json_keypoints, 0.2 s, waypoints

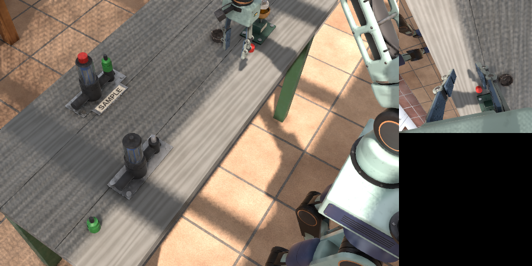R 544 -208 943, -1 0 -100, 100 -3 -1, 54. Base. Camera 124 688 1882, 29 -49 -82, -83 -55 4
{"arm": {"points": [545.3, -208.4, 1063.4, 507.4, -206.8, 943.7, 581.5, -209.3, 943.2]}, "base": [0.0, 0.0, 0.000]}

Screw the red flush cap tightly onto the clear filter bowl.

{"arm": {"points": [550.3, -267.3, 1036.4, 512.4, -269.7, 916.7, 586.3, -264.4, 916.2]}}
